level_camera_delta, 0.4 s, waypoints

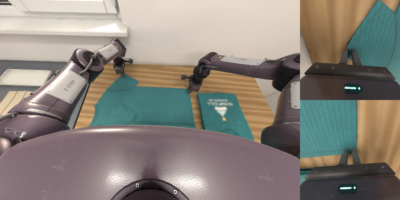R 295 650 394, -1 100 0, 5 0 100, 15. L -218 650 543, 0 100 0, -5 0 -100, 14. Base. Camera 664, 0 90 44, 100 0 0

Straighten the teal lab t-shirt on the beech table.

R500503493500499500491 L500503494500500501491 B500500500
